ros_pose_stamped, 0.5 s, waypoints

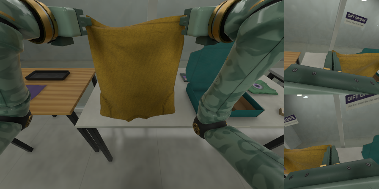R 517 -123 526, 95 27 -15, 27 -96 0, 3. L 513 160 526, 96 -24 -15, -24 -97 -1, 2. Base. Head 0 43. Camera 149 0 584, 73 0 -68, 0 -100 0
right_pose: {position: {x: 0.5168, y: -0.1233, z: 0.5264}, orientation: {x: -0.750, y: -0.104, z: -0.647, w: 0.087}}
right_gripper: {position: 0.0025}
left_pose: {position: {x: 0.5127, y: 0.1597, z: 0.5264}, orientation: {x: 0.752, y: -0.094, z: 0.648, w: 0.077}}
left_gripper: {position: 0.0023}
base: {forward: 0.0000, left: 0.0000, turn_left: 0.000}
head: {pan: 0.000, tilt: 0.749}

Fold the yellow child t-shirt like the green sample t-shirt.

right_pose: {position: {x: 0.5146, y: -0.1234, z: 0.5272}, orientation: {x: -0.749, y: -0.105, z: -0.648, w: 0.087}}
right_gripper: {position: 0.0010}
left_pose: {position: {x: 0.5114, y: 0.1596, z: 0.5278}, orientation: {x: 0.751, y: -0.095, z: 0.649, w: 0.077}}
left_gripper: {position: 0.0015}
